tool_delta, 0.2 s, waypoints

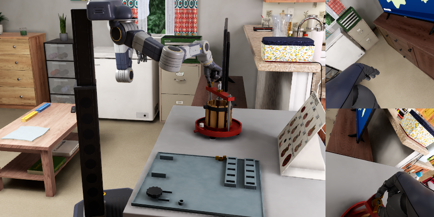R 247 483 1847, 0 100 1, 69 -1 73, 2, tips 3 34 122, 19 59 125, 6 44 64, -10 42 57, -22 42 51. L -140 460 2361, 1 100 -9, -32 -9 -94, 96, tips 15 12 123, 21 -106 124, 4 -106 125, -13 -107 122, -28 -104 102. Base. Camera 715, 0 32 95, 100 1 0

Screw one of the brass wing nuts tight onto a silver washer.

R497500500501499489498t508510498i500491497m500500499r500501500l500500500 L500500500 B500500500
